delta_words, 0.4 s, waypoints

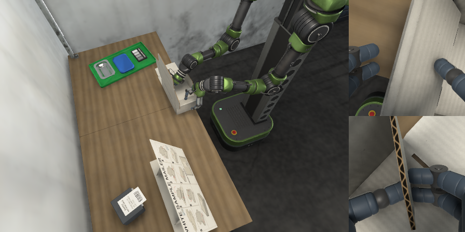R -89 1104 899, -50 85 17, 33 1 94, 0, tips 0 -5 124, 12 8 129, -12 10 129. L 42 1054 724, -43 88 -19, -55 -9 83, 62, tips 0 40 143, 12 -39 144, -12 -39 144. Base. Camera 1114, -4 86 52, 100 5 0

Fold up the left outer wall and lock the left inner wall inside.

R down 7 away 1 tipaway 2 tipright 5 open 1t500510495i500487492m500486492 L left 30 down 26 near 26 tipnear 7 cw 11 tipleft 3 close 4t500497499i500501500m500500500 B500500500
